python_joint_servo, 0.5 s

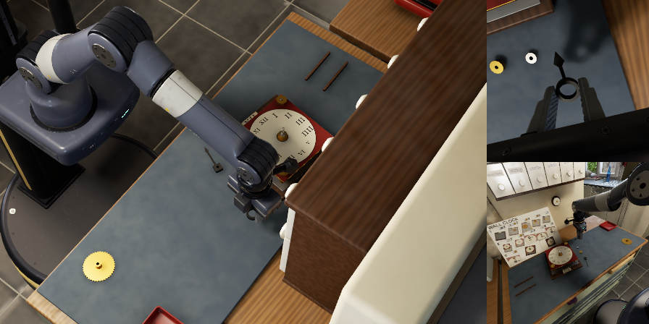R joints -1 49 60 0 71 -80, 624 11 77, 0 1 -100, 99 -16 0, 29. Torso joints 504. Base. Camera 991 -561 1478, -28 41 -87, 81 59 1
arm.servo_j([-0.017, 0.860, 1.045, 0.006, 1.239, -1.398])
arm.gripper.move(0.029)
torso.move(0.504)
base.move(0.000, 0.000, 0.000)

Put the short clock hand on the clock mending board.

arm.servo_j([0.001, 0.934, 1.074, 0.003, 1.135, -1.414])
arm.gripper.move(0.044)
